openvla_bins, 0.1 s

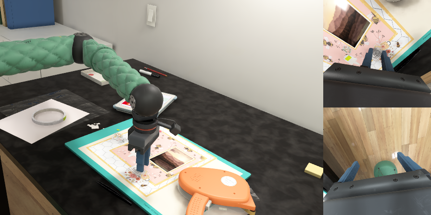R -340 308 294, -8 90 44, -70 26 -66, 110. L -55 166 946, -7 90 44, -38 38 -84, 25. Camera 603, 8 -90 -44

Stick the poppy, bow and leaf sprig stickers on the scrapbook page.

128 128 128 128 128 128 255 121 118 141 128 128 128 96
